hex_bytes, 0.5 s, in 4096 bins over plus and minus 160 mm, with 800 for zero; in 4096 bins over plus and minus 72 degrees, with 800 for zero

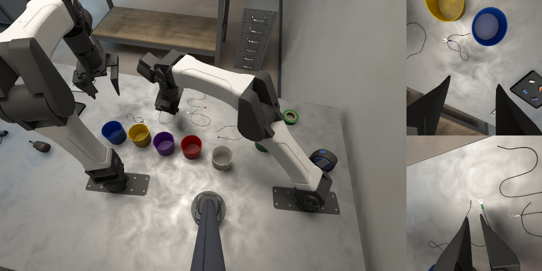R -114 562 494, -15 95 28, 96 21 -20, 20. L -317 482 429, 0 100 4, -98 1 -18, 75. Camera 628, 0 87 50, 100 0 0

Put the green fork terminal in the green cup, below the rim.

8798C890F7C68B780ABD081380A7F980080580E000
